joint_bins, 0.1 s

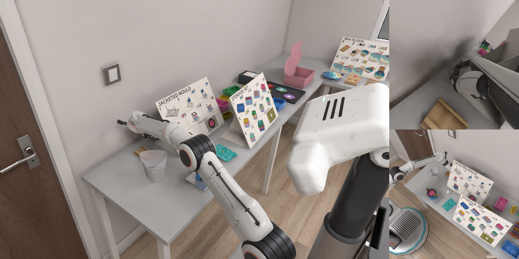R joints 14 57 50 -61 62 67, 854 -311 10, 13 -7 -99, 26 -96 11, 0, tips 47 111 134, 41 154 173, 8 57 91, -14 53 83, -31 53 78. Torso joints 368. Base. Camera -30 474 879, 50 -66 -56, -80 -61 1

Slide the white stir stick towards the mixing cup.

128 130 127 124 130 122 0 128 128 128 128 128 128 128 128 128 128 128 128 128 128 128 128 128 128 128
